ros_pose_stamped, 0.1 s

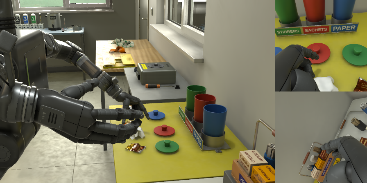R 383 -469 461, 64 76 -8, 70 -63 -34, 96, tips 15 -12 123, 21 106 124, 4 106 125, -13 107 122, -28 104 102. L 406 248 84, 21 -49 -84, -92 -40 0, 72, tips 15 12 123, 16 -106 124, 6 -44 74, -10 -39 70, -22 -38 61. Base. Camera 433 -979 662, -2 94 -34, 100 1 0
right_pose: {position: {x: 0.3826, y: -0.4686, z: 0.4609}, orientation: {x: -0.710, y: -0.190, z: -0.556, w: 0.387}}
right_gripper: {position: 0.0960}
right_thumb: {thumb_x: 0.0149, thumb_y: -0.0120, thumb_z: 0.1231}
right_index: {index_x: 0.0211, index_y: 0.1056, index_z: 0.1242}
right_middle: {middle_x: 0.0039, middle_y: 0.1063, middle_z: 0.1253}
right_ring: {ring_x: -0.0126, ring_y: 0.1067, ring_z: 0.1216}
right_little: {little_x: -0.0282, little_y: 0.1044, little_z: 0.1022}
left_pose: {position: {x: 0.4056, y: 0.2482, z: 0.0838}, orientation: {x: 0.802, y: -0.527, z: 0.234, w: 0.154}}
left_gripper: {position: 0.0723}
left_thumb: {thumb_x: 0.0154, thumb_y: 0.0124, thumb_z: 0.1230}
left_index: {index_x: 0.0157, index_y: -0.1060, index_z: 0.1235}
left_middle: {middle_x: 0.0060, middle_y: -0.0437, middle_z: 0.0743}
left_ring: {ring_x: -0.0102, ring_y: -0.0393, ring_z: 0.0697}
left_little: {little_x: -0.0218, little_y: -0.0382, little_z: 0.0610}
base: {forward: 0.0000, left: 0.0000, turn_left: 0.000}

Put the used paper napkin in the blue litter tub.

left_pose: {position: {x: 0.4055, y: 0.2479, z: 0.0781}, orientation: {x: 0.802, y: -0.527, z: 0.234, w: 0.154}}
left_gripper: {position: 0.0640}
left_thumb: {thumb_x: 0.0144, thumb_y: 0.0075, thumb_z: 0.1239}
left_index: {index_x: 0.0147, index_y: -0.0980, index_z: 0.1255}
left_middle: {middle_x: 0.0061, middle_y: -0.0438, middle_z: 0.0747}
left_ring: {ring_x: -0.0102, ring_y: -0.0403, ring_z: 0.0659}
left_little: {little_x: -0.0213, little_y: -0.0391, little_z: 0.0593}
base: {forward: 0.0000, left: 0.0001, turn_left: 0.000}
